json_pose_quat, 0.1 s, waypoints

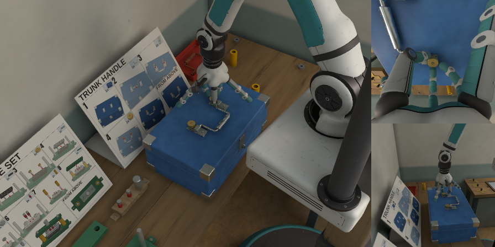R 473 -24 177, 0 0 -100, 71 -70 0, 29, tips 0 -23 147, 113 -37 129, 13 18 146, -13 18 147, -113 -36 129. Base. Camera -197 744 1213, 48 -45 -75, -73 -68 -5
{"arm": {"position": [0.473, -0.024, 0.177], "rotation": [0.001, 0.922, 0.387, -0.003], "gripper": 0.029, "thumb": [0.000, -0.023, 0.147], "index": [0.113, -0.037, 0.129], "middle": [0.013, 0.018, 0.146], "ring": [-0.013, 0.018, 0.147], "little": [-0.113, -0.036, 0.129]}, "base": [0.000, 0.000, 0.000]}

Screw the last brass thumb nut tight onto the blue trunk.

{"arm": {"gripper": 0.019, "thumb": [0.000, -0.017, 0.147], "middle": [0.011, 0.015, 0.146], "ring": [-0.011, 0.014, 0.147]}}
